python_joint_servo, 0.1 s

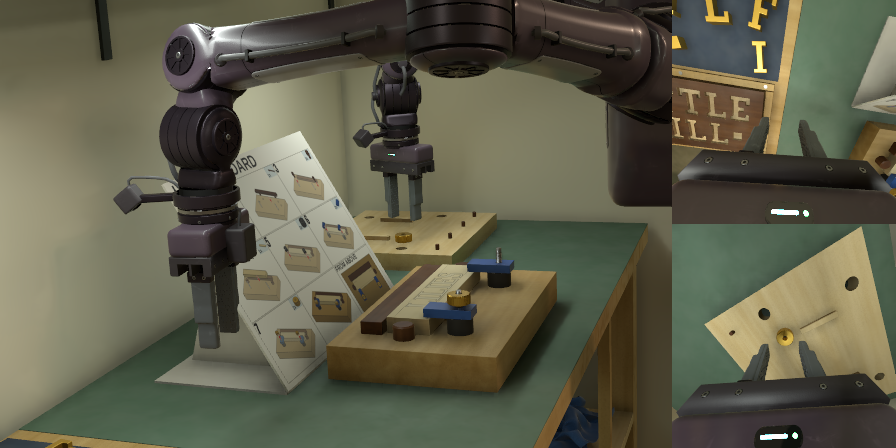R joints 113 55 -130 80 -71 17 -129, 525 -414 83, 0 0 -100, 89 -47 0, 42. L joints 119 57 -126 82 -81 16 111, 516 419 145, 0 0 -100, 0 -100 0, 42. Torso joints 749. Base. Camera 31 1461 514, 31 -92 -22, -95 -30 -6
right.servo_j([1.967, 0.953, -2.273, 1.392, -1.238, 0.290, -2.250])
right.gripper.move(0.042)
left.servo_j([2.075, 1.003, -2.196, 1.425, -1.420, 0.286, 1.932])
left.gripper.move(0.042)
torso.move(0.749)
base.move(0.000, 0.000, 0.000)

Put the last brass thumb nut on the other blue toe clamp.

right.servo_j([1.933, 0.946, -2.268, 1.387, -1.205, 0.270, -2.229])
left.servo_j([2.074, 1.002, -2.196, 1.424, -1.420, 0.286, 1.931])
